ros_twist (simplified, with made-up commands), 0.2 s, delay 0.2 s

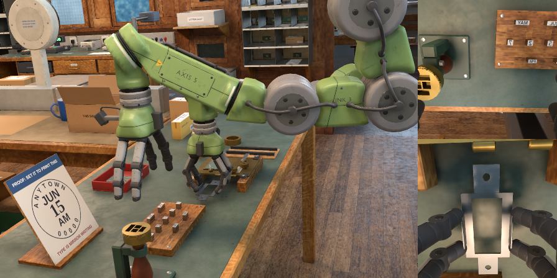R 471 -31 34, 0 0 -100, -100 0 0, 44, tips 19 -30 146, 18 30 146, -18 30 146, -18 -30 146. L 483 285 185, 0 0 -100, 0 -100 0, 126, tips 18 74 147, 18 -74 147, -18 -74 147, -18 74 147. Base. Camera 55 1064 535, 33 -89 -30, -94 -33 -7

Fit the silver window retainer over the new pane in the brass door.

right_twist: {linear: {x: 0.023, y: -0.115, z: 0.103}, angular: {x: 0.00, y: 0.00, z: 0.00}}
right_gripper: {position: 0.029}
right_thumb: {thumb_x: 0.001, thumb_y: -0.015, thumb_z: 0.005}
right_index: {index_x: 0.000, index_y: 0.022, index_z: 0.006}
right_middle: {middle_x: 0.000, middle_y: 0.022, middle_z: 0.006}
right_ring: {ring_x: 0.000, ring_y: -0.020, ring_z: 0.006}
left_twist: {linear: {x: 0.000, y: 0.002, z: 0.000}, angular: {x: 0.00, y: 0.00, z: 0.00}}
left_gripper: {position: 0.126}
left_thumb: {thumb_x: 0.000, thumb_y: 0.000, thumb_z: 0.000}
left_index: {index_x: 0.000, index_y: 0.000, index_z: 0.000}
left_middle: {middle_x: 0.000, middle_y: 0.000, middle_z: 0.000}
left_ring: {ring_x: 0.000, ring_y: 0.000, ring_z: 0.000}
cmd_vel: {linear: {x: 0.000, y: 0.000}, angular: {z: 0.00}}
